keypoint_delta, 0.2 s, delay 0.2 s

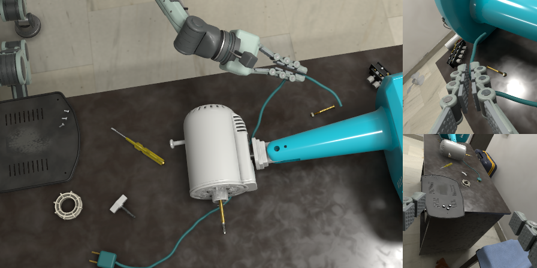R -849 1013 459, 91 31 -26, -20 -21 -96, 116. L 154 1193 539, 89 44 -14, -30 32 -90, 5. Camera 1976, -4 95 32, 100 4 0

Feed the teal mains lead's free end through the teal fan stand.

R500500500 L494443513502488488504480471
